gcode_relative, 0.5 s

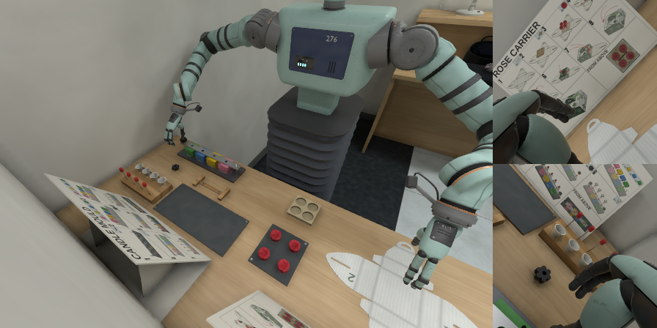R 339 -463 902, 0 0 -100, 100 -1 0, 44, tips 13 11 104, 17 68 105, 4 68 106. L 449 400 982, 0 0 -100, -100 0 0, 81, tips 13 10 103, 18 -89 104, 3 -89 105. Base. Camera 813 236 1467, -60 -43 -67, -56 83 -3

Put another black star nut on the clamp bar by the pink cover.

T1 G91 G1 X67.7 Y30.9 Z-46.8 A0.0 B0.5 C7.1 S44.4
T2 G91 G1 X0.8 Y-0.1 Z-0.3
